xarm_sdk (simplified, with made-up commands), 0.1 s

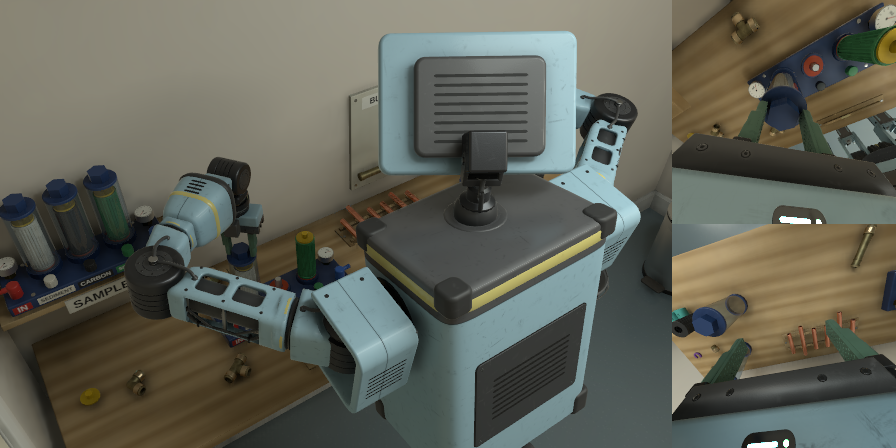R 403 -331 270, 0 1 -100, 0 100 1, 110. L 469 251 218, 0 0 -100, -65 -76 0, 46. Base. Camera -510 582 1190, 64 -38 -67, -53 -85 -2
right.set_servo_cartesian([402.7, -331.1, 270.0, 179.6, -0.2, 179.9])
right.set_gripper_position(850)
left.set_servo_cartesian([469.4, 250.6, 217.6, -179.9, 0.0, -40.6])
left.set_gripper_position(352)
base.move(0.0, 0.0, 0.0)

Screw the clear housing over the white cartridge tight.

right.set_servo_cartesian([402.2, -331.2, 269.6, 179.5, -0.2, 179.9])
left.set_servo_cartesian([468.8, 250.0, 219.2, -179.3, 0.2, -40.4])
left.set_gripper_position(401)
base.move(-0.1, -0.2, 0.0)
